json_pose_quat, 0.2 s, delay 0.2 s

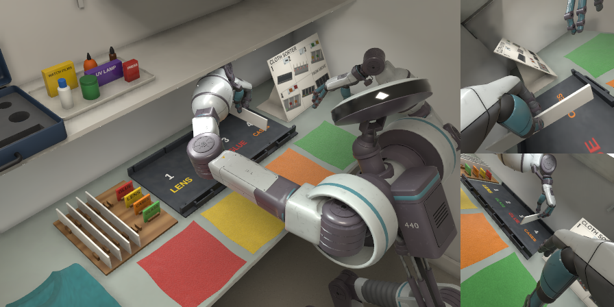R 522 -447 175, 0 -1 -100, 92 39 0, 119, tips 21 -14 152, 30 130 154, 6 130 155. L 837 -234 122, 0 0 -100, -4 100 0, 0, tips 22 -48 153, 31 -68 155, 6 -69 154. Base. Camera -189 940 1131, 53 -57 -63, -72 -69 2
{"right": {"position": [0.522, -0.447, 0.175], "rotation": [0.001, 0.553, 0.833, -0.003], "gripper": 0.119, "thumb": [0.021, -0.014, 0.152], "index": [0.030, 0.130, 0.154], "middle": [0.006, 0.130, 0.155]}, "left": {"position": [0.837, -0.234, 0.122], "rotation": [0.001, -0.022, 1.000, -0.001], "gripper": 0.000, "thumb": [0.022, -0.048, 0.153], "index": [0.031, -0.068, 0.155], "middle": [0.006, -0.069, 0.154]}, "base": [0.000, 0.000, 0.000]}

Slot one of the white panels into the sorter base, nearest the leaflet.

{"right": {"position": [0.522, -0.447, 0.176]}, "left": {"position": [0.836, -0.234, 0.123], "thumb": [0.024, -0.072, 0.143], "index": [0.029, -0.051, 0.147], "middle": [0.007, -0.060, 0.150]}, "base": [0.003, -0.021, 0.001]}
